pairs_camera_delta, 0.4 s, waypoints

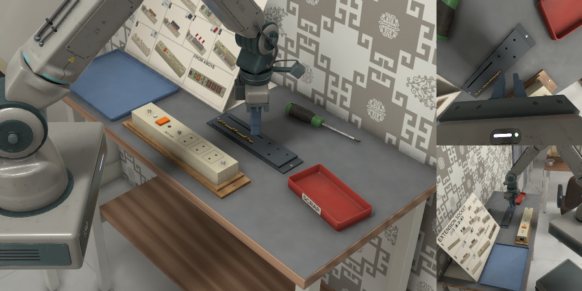R 81 -43 1503, 2 80 60, 3 60 -80, 16. Base. Camera 951, -1 -80 -60

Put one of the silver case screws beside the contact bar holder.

position x=-37 y=+31 z=-41 rotation rx=+0.8 ry=+40.6 rz=+30.5 | base forward=+0 left=+0 turn_left=+0.0
